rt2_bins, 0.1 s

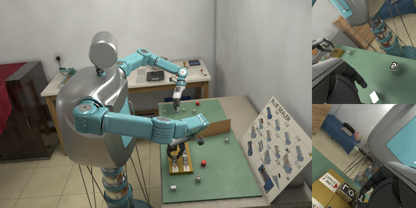R 366 -62 52, -14 -2 -99, -98 -11 15, 7, tips 16 31 123, 16 63 125, 7 45 63. L 349 421 57, 0 0 -100, 22 98 0, 23, tips 15 -21 124, 16 -73 125, 6 -44 74. Base. Camera 498 -1062 912, -17 86 -48, 99 14 -10

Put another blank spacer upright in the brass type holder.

0 129 128 127 129 126 128 255 128 128 128 128 128 128 128 128 128 128 128 128 128 128 128 195 128 128 128 128 128 128 128 128 128 128 128 128
